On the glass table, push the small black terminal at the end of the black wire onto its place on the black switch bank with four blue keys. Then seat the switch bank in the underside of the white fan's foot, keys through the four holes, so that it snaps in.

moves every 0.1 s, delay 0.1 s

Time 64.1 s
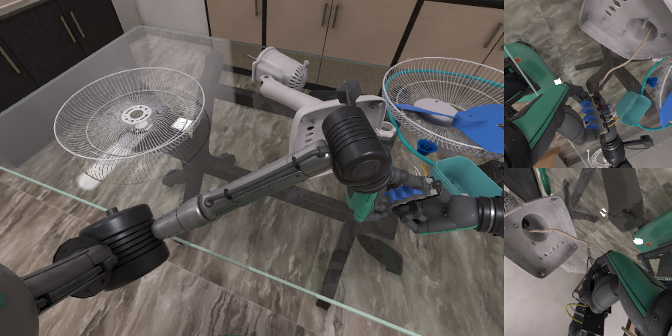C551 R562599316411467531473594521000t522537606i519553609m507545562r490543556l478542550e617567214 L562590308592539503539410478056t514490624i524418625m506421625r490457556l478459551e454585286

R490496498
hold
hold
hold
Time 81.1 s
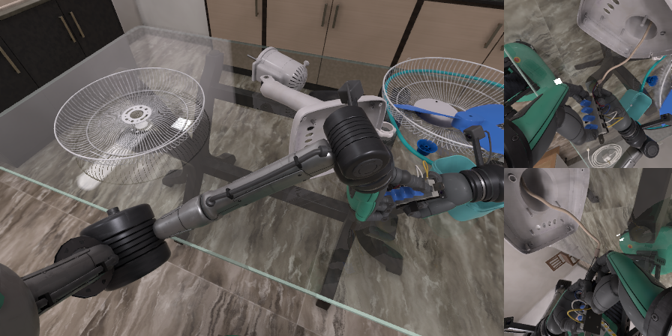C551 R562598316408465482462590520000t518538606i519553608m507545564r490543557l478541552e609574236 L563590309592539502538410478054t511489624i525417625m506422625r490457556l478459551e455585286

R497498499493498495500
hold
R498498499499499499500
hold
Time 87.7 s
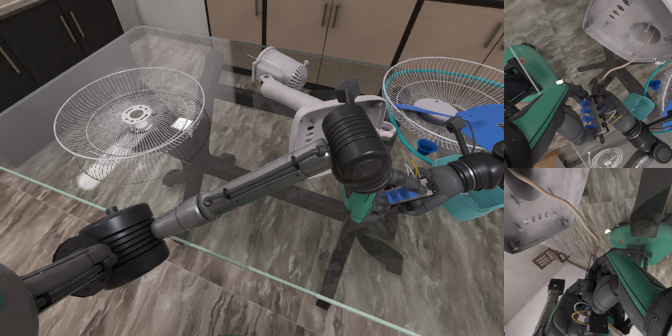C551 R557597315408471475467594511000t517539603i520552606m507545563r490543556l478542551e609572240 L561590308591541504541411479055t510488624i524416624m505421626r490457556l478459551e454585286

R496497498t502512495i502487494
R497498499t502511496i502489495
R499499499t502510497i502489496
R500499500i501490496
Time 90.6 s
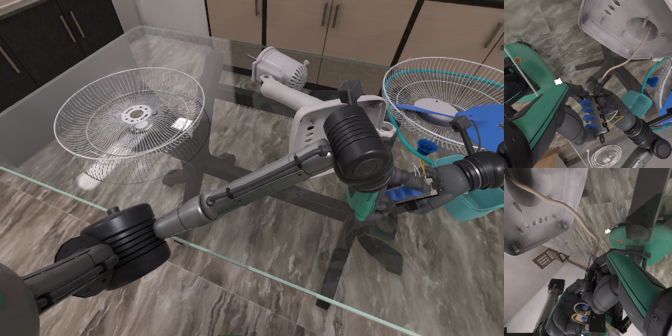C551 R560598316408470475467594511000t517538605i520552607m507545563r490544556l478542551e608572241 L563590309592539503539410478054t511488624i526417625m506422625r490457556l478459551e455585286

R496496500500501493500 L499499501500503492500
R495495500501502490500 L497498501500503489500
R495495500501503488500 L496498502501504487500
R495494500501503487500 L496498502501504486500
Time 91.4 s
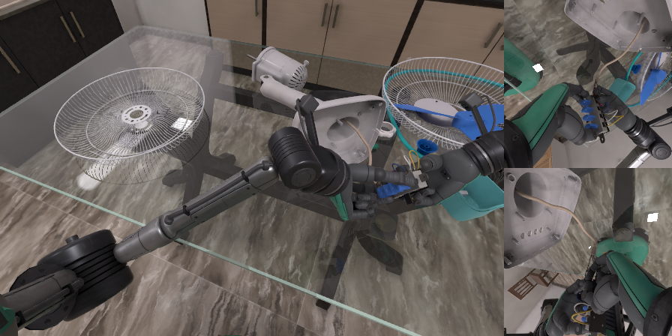C551 R559596318402503482500599513000t517538606i520552607m507545563r490544556l478542551e614565237 L559588310600507495506403476054t512488624i526416625m506422625r490457556l478459551e440591278

R495494501501504485500 L496498501501505484500
R495495501501503486500 L498498501501504485500
R495496501500503487500 L498498501501504486500
R496496501500502489500 L499497501500504488500
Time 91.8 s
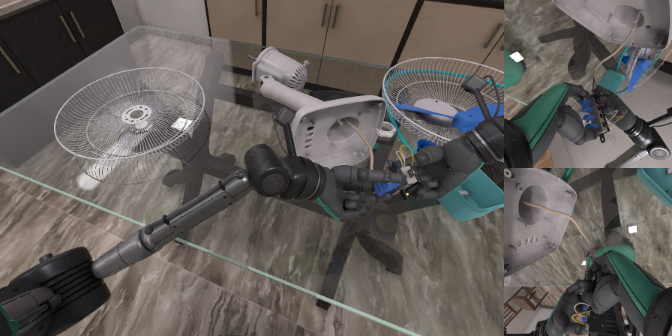C551 R559594319404524487522597514000t516538606i520552607m507545563r490544556l478542550e617560237 L556587311599486490484404475054t512488624i526416625m506422625r490457556l478459551e433593273

R496497500500502492500 L499497501500503490500
R496499500500501495500 L500498500501502493500
Re501496501
hold
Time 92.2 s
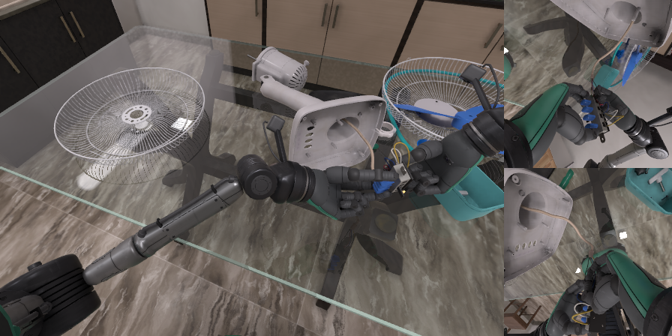C551 R558594319407534490533594513000t516538606i520552607m507545563r490544556l478542550e618558238 L555587312596475488473407475054t512488624i526416625m506422625r490457556l478459551e430594270

L503497499
R497501499500500500500
R497500499500501497500 L502497499500502496500
R496498500500501493500 L500497500501503492500
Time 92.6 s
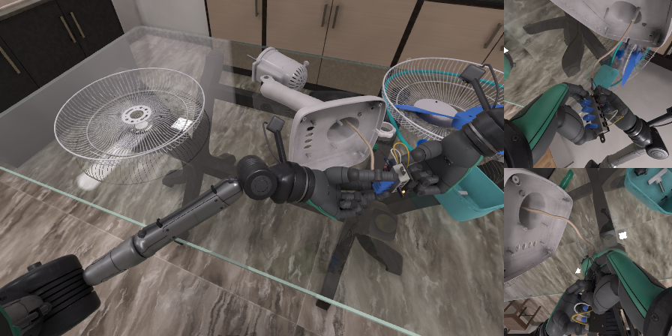C551 R558594319407535490533593513000t516538606i520552607m507545563r490544556l478542550e618557238 L555587312596475488472407476054t512488624i526416625m506422625r490457556l478459551e430594270

R495497500500502490500 L499497501501503489500
R495497501500502489500 L499497501501504487500
R495497501500503487500 L499497501501504485500
R495496501500503486500 L499497502501504484500
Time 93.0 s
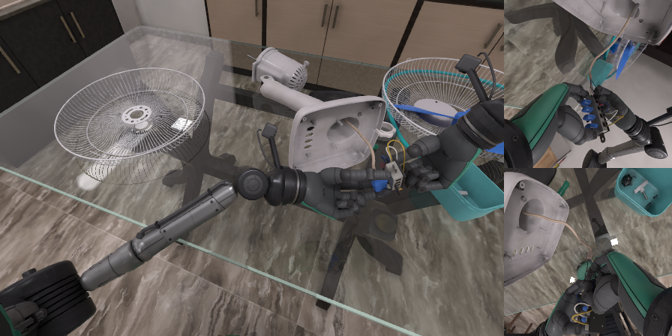C551 R558593320413548493548587512000t516537606i520552607m507545563r490544556l478542550e618556239 L553587313590461484458412477054t512488624i526416625m506422625r490457556l478459551e428595268

R495496501501503485500 L499497502501505484500
R495497501500503484500 L499497502502505483500
R495496501500504484500 L499496502502504483500
R495496501501504485500 L499496502501504483500
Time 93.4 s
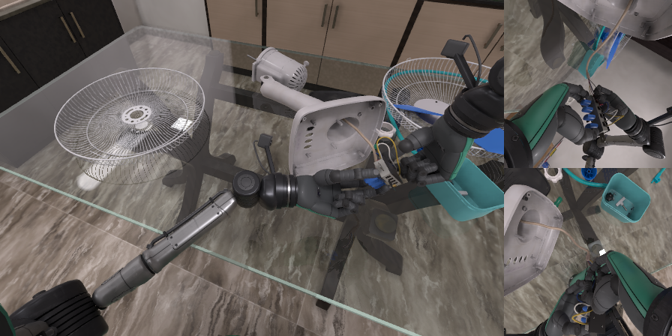C551 R558591321426567498567574509000t516537606i520552607m507545563r490544556l478542550e617553244 L551586314578442479438424479054t512488624i526416625m506422625r490457556l478459551e433598262

R496497501500503486500 L500496502501504484500
R497498501500502488500 L500496502502504485500e518502500
R497500501500502489500 L500496501502503488500e513500505
R497500501500502491500 L501495501501503490500e511500505
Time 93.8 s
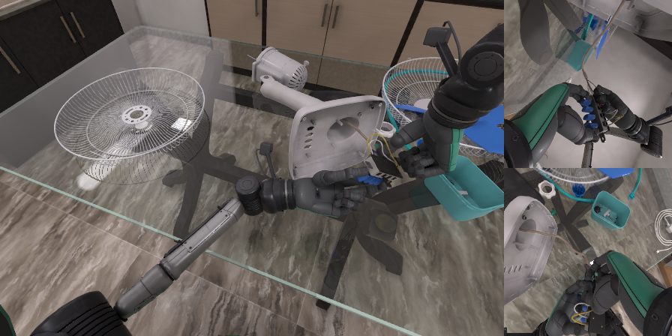C551 R557589322440580502580559507000t517537606i520551607m507545563r490544556l478542550e614552250 L550586315564427475423439482054t513487624i526416625m506421625r490457556l478459551e442600259

L501494500501502493500e508499503
hold
R499503499499500499500
hold
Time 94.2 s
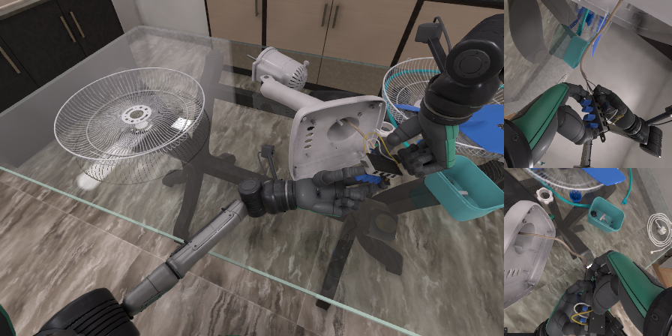C551 R557588322445584503584554506000t516537606i520551607m507545563r490544556l478542550e613551253 L550586315559423475419444483054t513487624i526415625m506421625r490457556l478459551e444600259

L501495499
hold
R499502499
R499500498
R500499499
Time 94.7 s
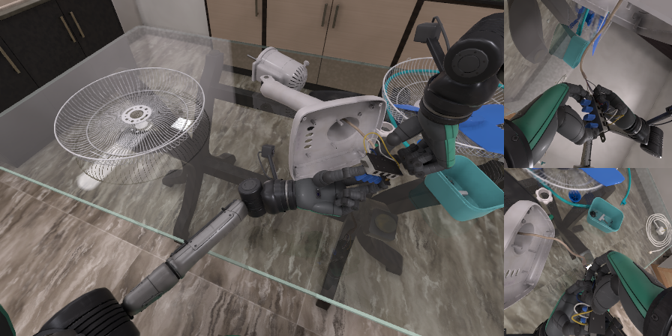C551 R557588322446584502584554505000t516537606i520551607m507545563r490544556l478542550e613551253 L550586315559423474419444483054t513487624i526415625m506421625r490457556l478459551e444600260

R500499499
hold
hold
hold
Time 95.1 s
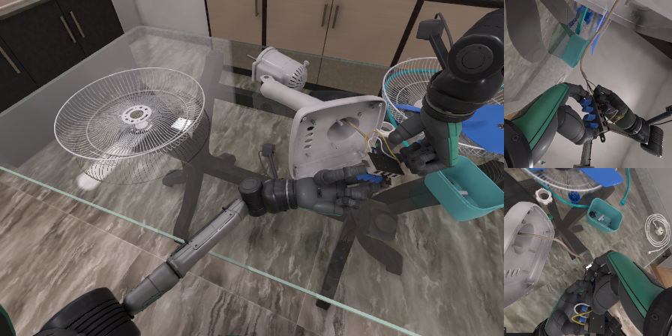C551 R558587322446584502584554505000t517537606i520551607m507545563r490544556l478542550e613551253 L550585315558423474419444483054t513487624i526416625m506421625r490457556l478459551e444600260

R500500500
hold
Lt504458488i496528495m500517495
hold
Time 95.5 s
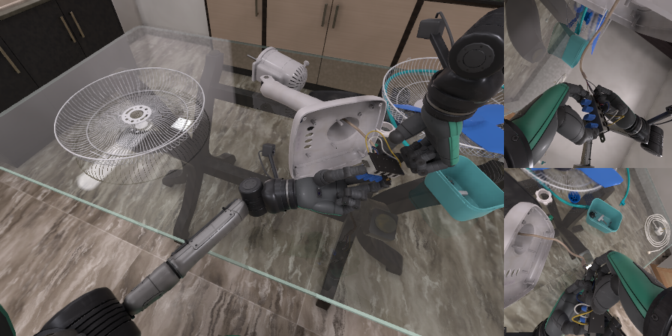C551 R558587322446584502584554505000t516537606i520551607m507545563r490544556l478542550e613550253 L550585315558423474419444483054t512487624i526416625m506422625r490457556l478459551e444600260

hold
Rt502508497i501494497m500499501r500499501l500499501
Rt502503499i500501499m500499505r500498503l501499503
Rt501498500i498507500m500497508r500496506l501498507
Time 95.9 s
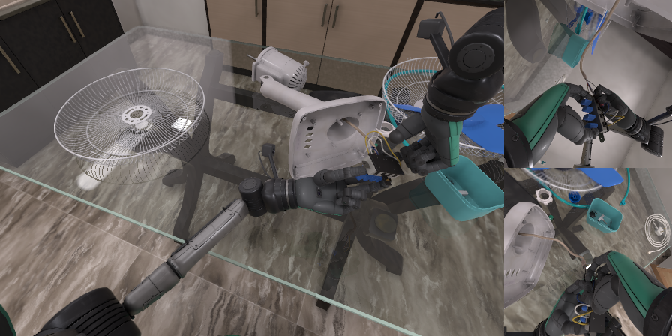C551 R558587322446584502584554505000t516537606i521551608m507545563r490543556l478541551e613550253 L550585315558423474419444483053t511487624i526416625m506422625r490457556l478459551e444600260

Rt501497500i497509500m500500507r500498505l500499504
Rt501496501i498508501m500500506r500499504 Lt507460488i495530494m500511497
Ri498505501r500499503l500500502 Li495531494m500507499
Rt501496502i498504501r500500502
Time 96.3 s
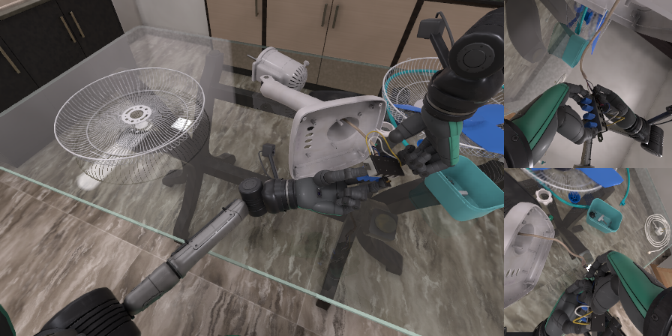C551 R558587322446584502584554505002t517535605i519560607m507544573r490540563l478540556e613550253 L550585315558423474419444483049t510485624i526414625m505428623r490457556l478459551e444600260

Rr500500502
Rr500501502l501499502
R500500499t500501500i500497498
Rt500505499i501493497m500500497r500501498l500500498
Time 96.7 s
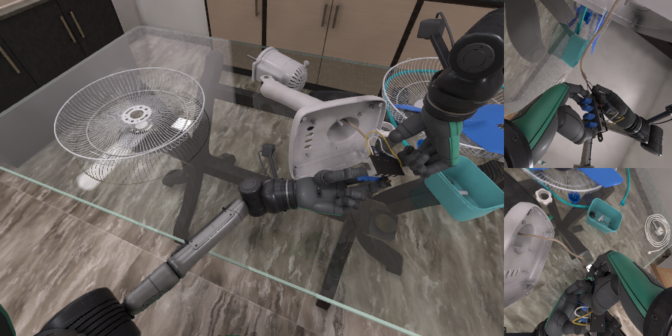C551 R558587322446584502584554505004t518534605i518563608m507543574r490540565l479539559e613550253 L550585315558423474419445483049t510485624i526414625m505428624r490457556l478459551e444600260

Rt500507498i501492497r500500497l501500497
R499501500m500500497
Rm500500497r500500497l501501498
Rt500499501i500501501m500500497l500500498
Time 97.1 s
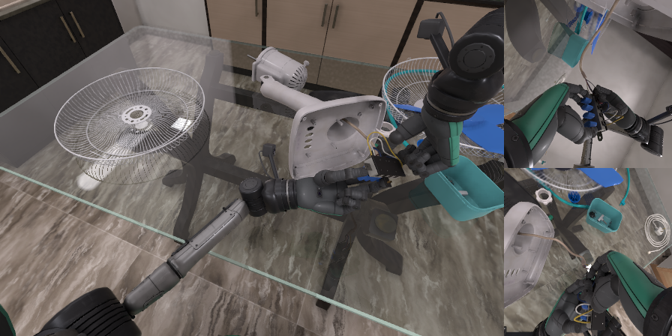C551 R558587322446584502584554505000t518539604i519556605m507543570r491540563l479539556e613550253 L550585315558423474419445483048t511484624i526413625m505429624r490457556l478459551e444600260

Rt500498502i500502502m500500497r500500497l500500498
Rl500500499 Lt508462489i495533494m501505499
Rt500497502i500502501m499500500r499501500l500501500
Rt500494502i499504500m500500504r500500502l500500502
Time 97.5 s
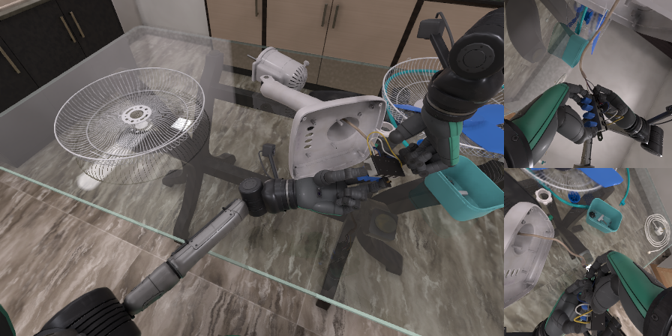C551 R558587322446584502584554505000t518539604i519558607m507544567r491540560l479540554e613550253 L550585315558423474419445483048t511484624i526413625m505429624r490457556l478459551e444600260

Rt500492502i499505500m500500506r499501504
Rt500492502m500500506r500501504l500499505
Rt500493502m500500502
Rt500495501m500500502r500500502l500500502
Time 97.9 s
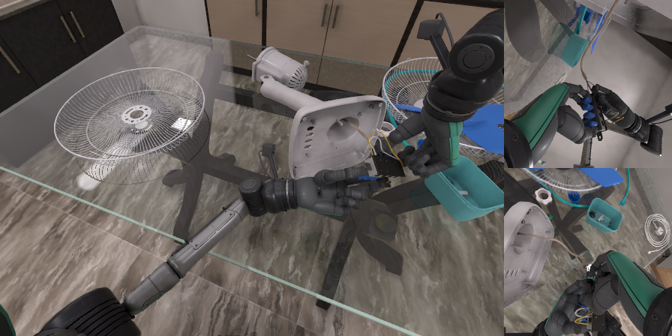C551 R558587322446584502584554505006t518532606i518563607m506543573r490541564l479539558e613550253 L550585315558423474418445483047t511483624i526413625m506429624r490457556l478459551e444600260

R500498500l500500501
R501497499m500501502r500499501
R502496499
R504495498t500503499i500497499m500500499r500500499l501500499
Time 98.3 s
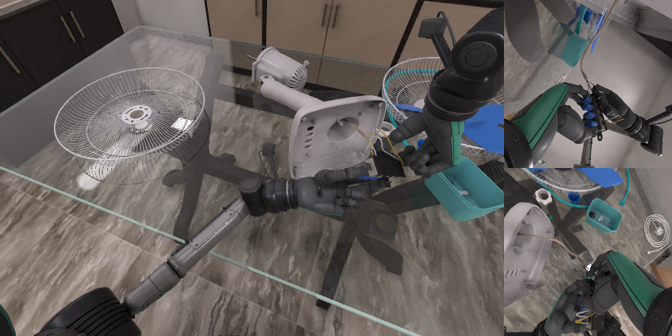C551 R558586321446584502584554505010t518529606i518563607m507544574r490541566l478539560e613550253 L550585315558423473418445483047t511483624i526413625m506429624r490457556l478459551e445600260

R505493498t500506498i501494498m500500497r500500497l501500497 Lt508463488i495534493m500503499
R506491498t500508497i501493497m500500497e505491496
R507489498502498497500t500505499i500496499m500500497r500500497l501500497e507485496
R509487498504495493500t500496502i499505502m500500502r500500502l500500502e506486497
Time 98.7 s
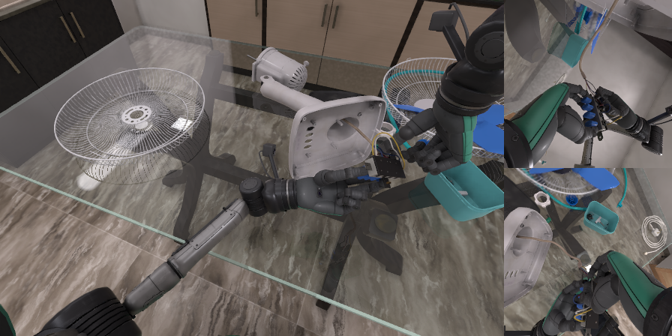C551 R561583321446584502584553506000t518535604i519557605m507544571r490540563l479539557e614548252 L550585315558423473418445483048t512483624i525412625m505429624r490457556l478459551e445600260

R508487498505493490500r500500502l500500502e503488500
R507487499506492488500i499505502e503487500
R506488500507491487500r500500502l500500501e503485500
R505491500507491487500e502488500
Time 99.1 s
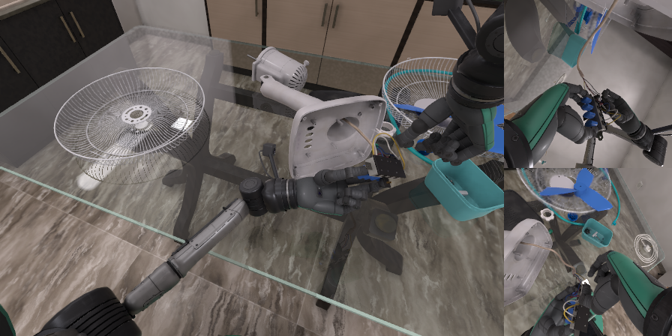C551 R565578320460592504590538519008t518531606i518563608m507544574r490540565l479539559e616542251 L550585315558423473418445483048t512483624i525412625m505429624r490457556l478459551e445600260

R502493499506492488500
R501496499504494491500
R500498500502496495500
hold
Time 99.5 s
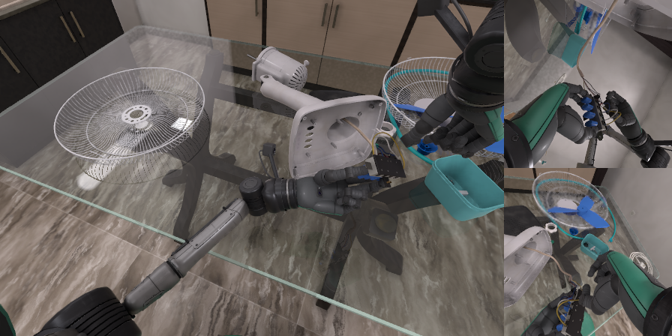C551 R566576320474596508592522531008t518530606i518563608m507544574r490540566l479539559e617539251 L550585315558423473418445483048t512483624i525412625m505429624r490457556l478459551e445600260

hold
Lt506463488m501503500
Rt510504502i499506505m499500502
Rt533520500i499532510m498508529r499500515l500501503
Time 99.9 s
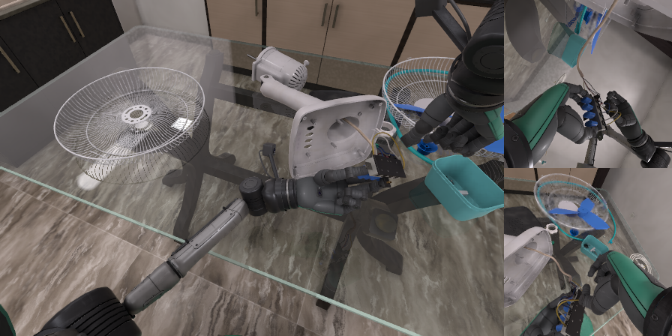C551 R566575320475596508592522532008t518531606i518564608m507544574r490540566l479539559e617538251 L550585315558423473418445483048t512483624i525412625m505429624r490457556l478459551e444600260

Rt544538490i503560501m496548551r497519544l497505526
Rt535551476i505561488m498593533r493569549l488537544
Rt509553468i508541482m500593499r493599514l485575526
Rt492537474i507520486m502555480r496576488l483574497
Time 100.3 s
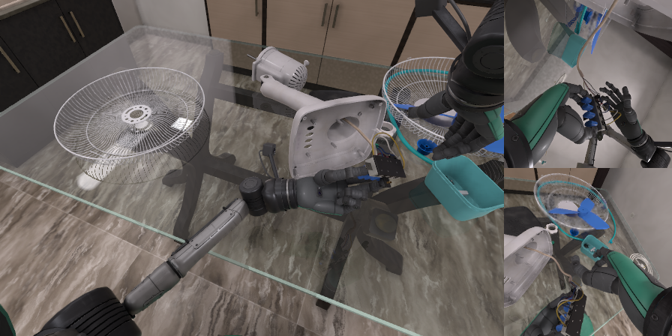C551 R566576320475596508592522532031t569576592i520629608m503615625r485585621l477561600e617538251 L550585315558423473418445483048t511483624i525412625m505429624r490457556l478459551e445600260

Rt488519486
Rt493502500i499494506m500498501r500506495l498512491
Rt497487510i492465525m499467516r501480512l499497503
Rt491473515i491432528m500417506r504434514l503467516
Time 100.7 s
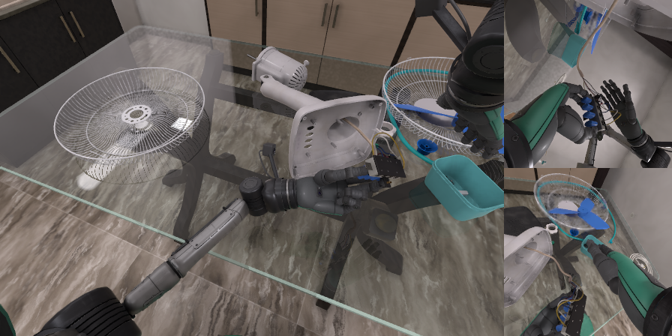C551 R566575320475596508592522532023t558602575i524636605m504643611r483638604l461620588e617538251 L550585315558423473418445483048t511483624i525412625m505429624r490457556l478459551e444600260

Rt481461510i494426516m502410470r506408480l512430502
Rt469457497i499445501m502441453r506430454l516429470
Rt474468494i502473496m502480467r503471457l509460459
Rt485482497i501490498m501496489l506490474
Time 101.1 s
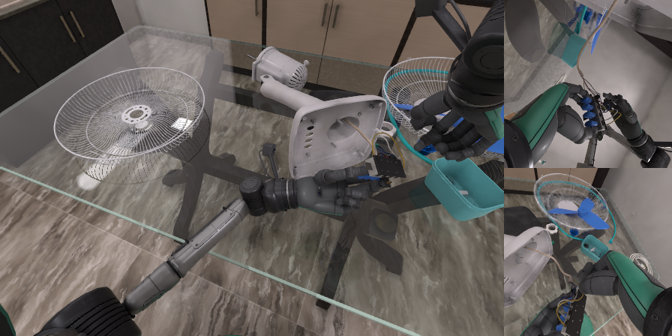C551 R566576320475596508592522532000t532556585i516555626m506546584r490541581l473541579e617538251 L550585315558423473418445483048t511483624i525412625m505429624r490457556l478459551e444600260

Rt494494498i500496499m500499494r500499493
Ri500497499m500500495r500501495l501500495
R498500500499502500500t499499498r500501496
R495501501497505501500e495496508
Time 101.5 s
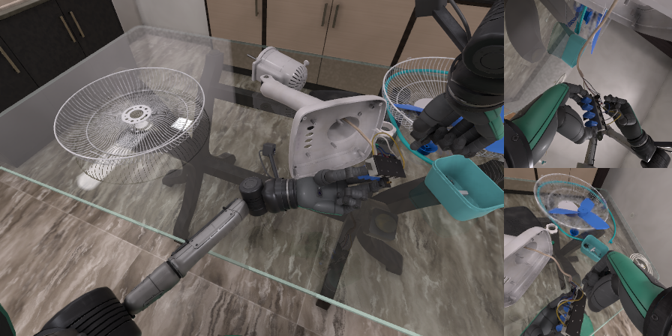C551 R566576320475596508592522532000t522545582i517548625m506544575r490540568l478539561e617538251 L550585315558423473418445483048t511483624i525412625m505429624r490457556l478459551e444600260

R493503502496506502500t499499499e493494511
R492504502495507502500e492495512
R492505502495506501500e492496512
R494505502496505501500e493496510
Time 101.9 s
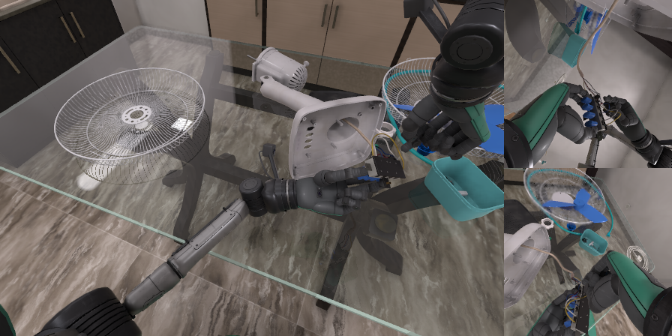C551 R563577321473596504594526521000t521544580i517548624m506544574r490540566l478539560e614537256 L550585315558423473418445483048t511483624i525412625m505429624r490457556l478459551e445600260

R495505502498504501500e496496506
R496504501e498496503
Re500497501
R500500500
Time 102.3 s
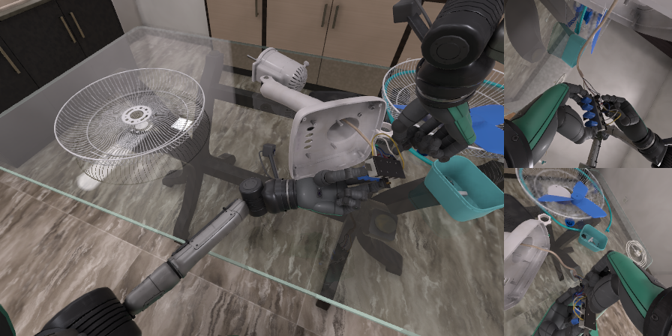C551 R561580322472596503595527516000t521544580i517548624m506544574r490540566l478539560e612535258 L550585315558423473418445483048t511483624i525412625m505429624r490457556l478459551e445600260

hold
hold
hold
R501501499
R502503499e502495497
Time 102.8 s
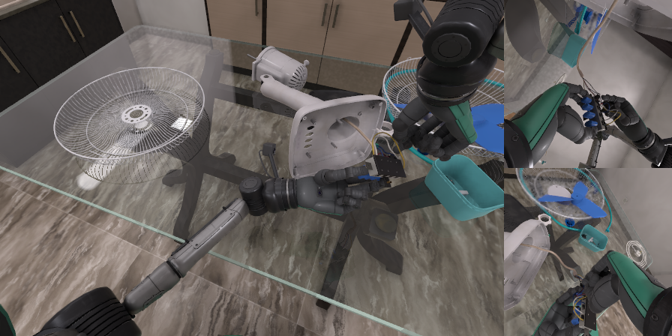C551 R561579322472596503595527517000t521544580i517548624m506544574r490540566l478539560e612535258 L550585315558423473418445483048t511483624i525412625m505429624r490457556l478459551e444600260

R502503498e502493497
R501501497e503494497
R500501496e502497498
R500501497
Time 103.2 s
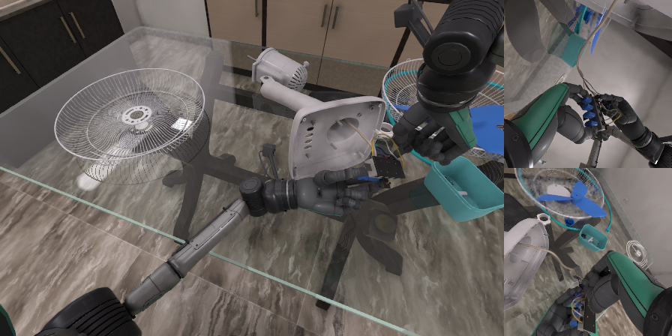C551 R562581321472596503595527517000t521544580i517548624m506544574r490540566l478539560e613533258 L550585315558423473418445483048t511483624i525412625m505429624r490457556l478459551e445600260

R499501499
R498502501
Ri500498500
R499501500
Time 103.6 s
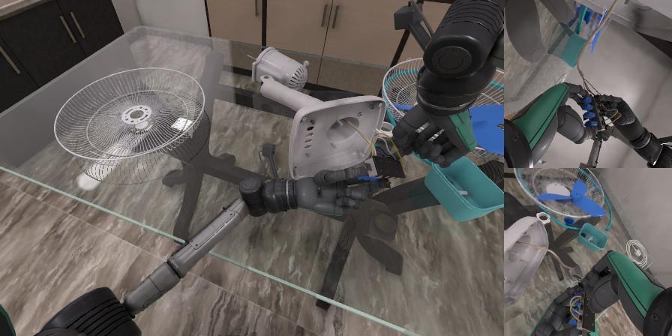C551 R562581321472596503595527517000t521544580i517548625m506544574r490540566l478539560e613533257 L550585315558423473419445483048t511483624i525412625m505429625r490457556l478459551e445600260

Ri500499500
Ri500501500
hold
Ri500499500 Lt506463489i496533494m501503500
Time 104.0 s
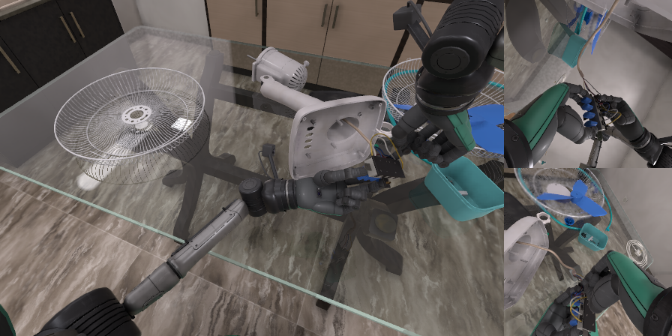C551 R562581321472596503595527517000t521544580i517547624m506544574r490540566l478539560e613533257 L550585315558423474419445483048t511483624i525412625m505429625r490457556l478459551e444600260

R500499500i500502501
R501498500
R502498499i500499500
R502499500i500499500
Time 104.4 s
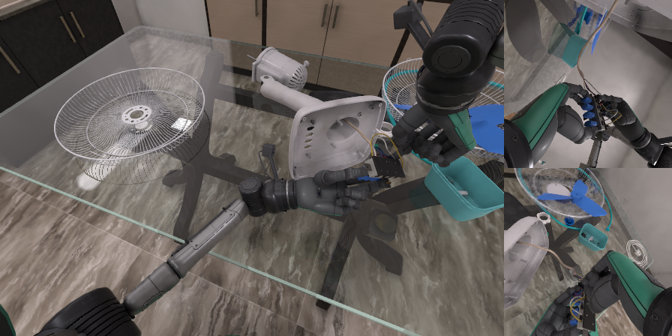C551 R562581321472596503595527517000t521544580i517548625m506544574r490540566l478539560e613533257 L550585315558423474419445483048t511483624i526412625m506429625r490457556l478459551e444600260

R501501501
R499504501
R497504501501498500500
R497502500504493498500
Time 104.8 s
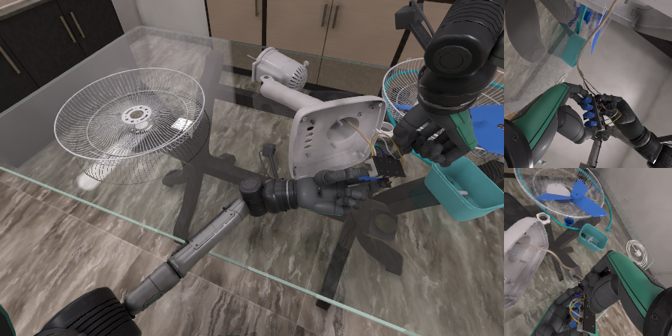C551 R562581321472596503595527517000t521544580i518546624m506544574r490540566l478539560e613533257 L550585315558423473418445483048t511483624i526412625m506429625r490457556l478459551e445600260

R498501499508489497500i499502501
R498501498510487497500
R499501498510486496500
R499501498510485496500
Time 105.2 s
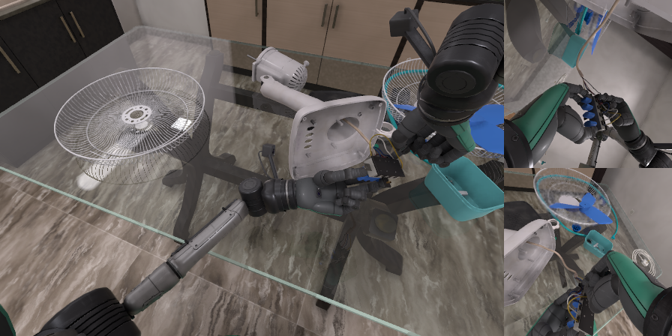C551 R562582321475596509592521532000t521544580i517548624m506544574r490540566l478539560e616533254 L550585315558423474419444483048t511483624i526412625m506428625r490457556l478459551e444600260

R499501498510485496500
R499501499509487496500i500499500
R498501499507491498500
R498501499503495499500i500501500
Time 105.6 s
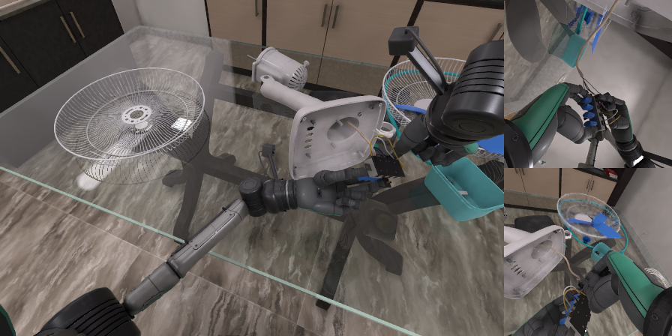C551 R562582321478596518584509553000t521544580i517548625m506544574r490540566l478539560e619534248 L550585315558423474419444483048t511483624i526412625m506428625r490457556l478459551e444600260

Ri500501500 Lt508464489i495534493
hold
hold
Ri499503501
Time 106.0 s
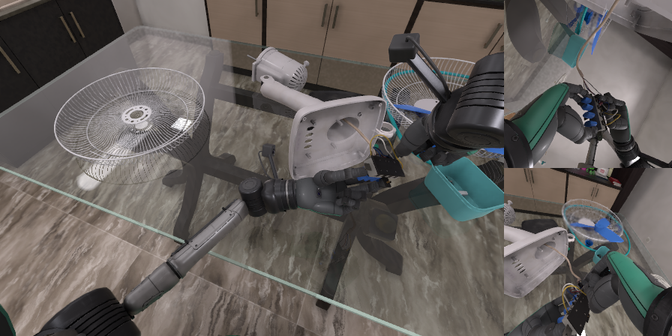C551 R561582321478596519582507557000t521544580i517547624m506544574r490540566l478539560e620534246 L550585315558423474419444483048t511483624i526412625m506429625r490457556l478459551e444600260

hold
hold
hold
R499501499503496499500
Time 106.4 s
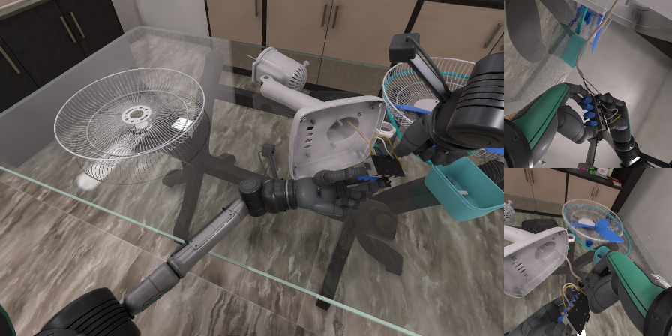C551 R561582321478596519582507557000t521544580i517548625m506544574r490540566l478539560e620534246 L550585315558423474419444483048t512483624i526412625m506428625r490457556l478459551e444600260

R499501499506492498500
R499502499508489497500
R498502499509487497500
R498503499509487497500i500501500
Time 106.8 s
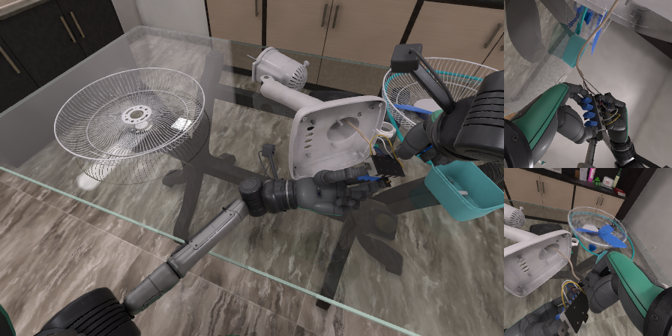C551 R561582321479595524576500565000t521544580i517549625m506544574r490540566l478539560e622535242 L550585315558423474419444483048t512483624i526412625m506428625r490457556l478459551e444600260

R499502499509487496500i500499500
R499502499509487496500i500501500
R498502498508488497500i500501500
R498502498505492498500i500499500
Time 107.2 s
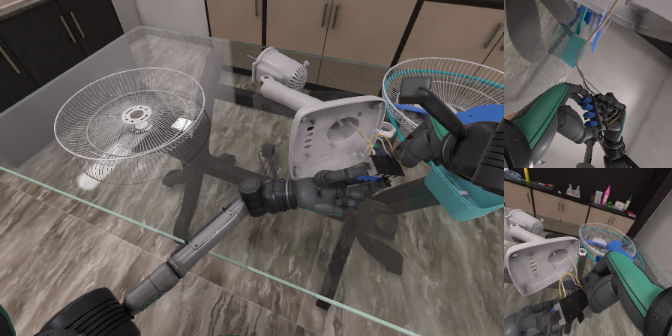C551 R561582321479592533562487577000t521544580i517549625m506544574r490540566l478539560e624536234 L550585315558423474419444483048t512483624i526412625m506428625r490457556l478459551e444600260

Ri499503501
R499502500i500501501
Ri500498499e501497500
hold
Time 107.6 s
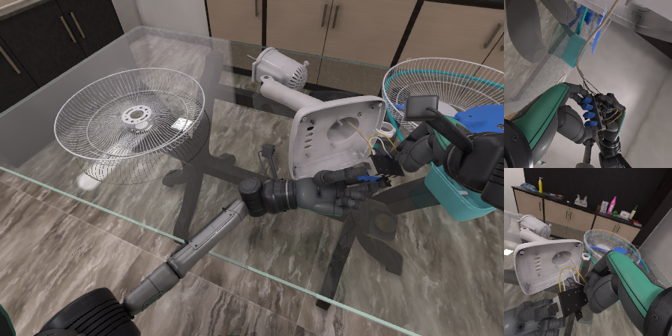C551 R561582321478591535556482581000t521544580i517551625m506544574r490540566l478539560e625536231 L550585315558423474419444483048t512483624i526412625m506428625r490457556l478459551e444600260

Ri500498499
Ri500501500
L501498500
hold
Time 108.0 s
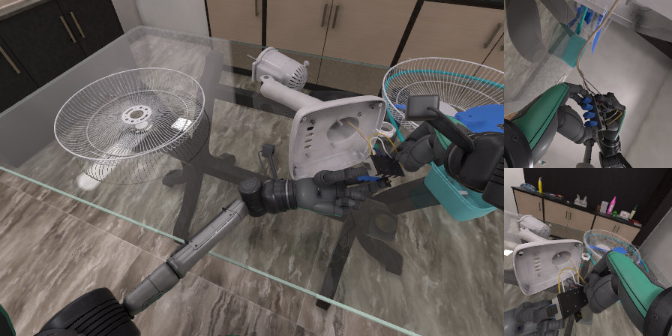C551 R561582321478591536556482581000t521544580i517547624m506544574r490540566l478539560e625535231 L550585315558423474419444483048t512483624i526412625m506428625r490457556l478459551e444600260

hold
hold
hold
hold
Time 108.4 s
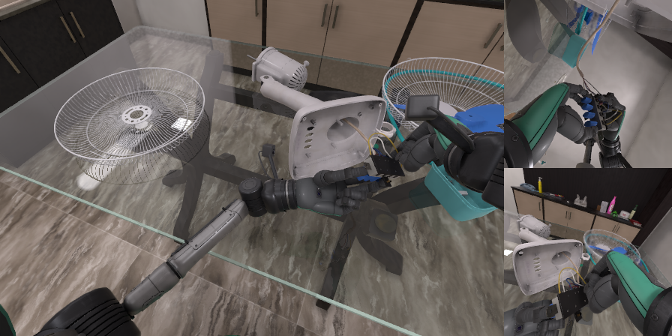C551 R561582321478591536556482581000t521544580i517547624m506544574r490540566l478539560e625535231 L550585315558423474419444483048t512483624i526412625m506429625r490457556l478459551e444600260

hold
Ri499502501
hold
Ri499503501
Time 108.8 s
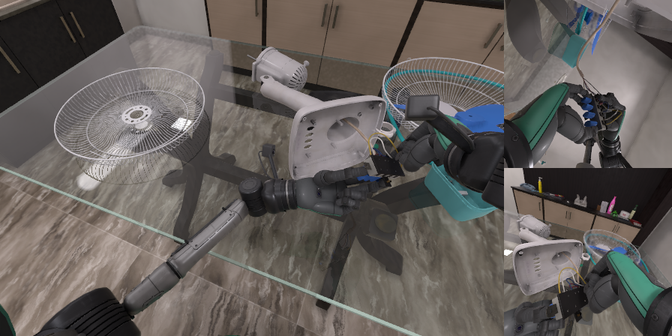C551 R561582321478591536556482581000t521544580i517547624m506544574r490540566l478539560e625535231 L550585315558423474419444483048t512483624i526412625m506429625r490457556l478459551e444600260

Ri500501500
hold
hold
Ri499503501
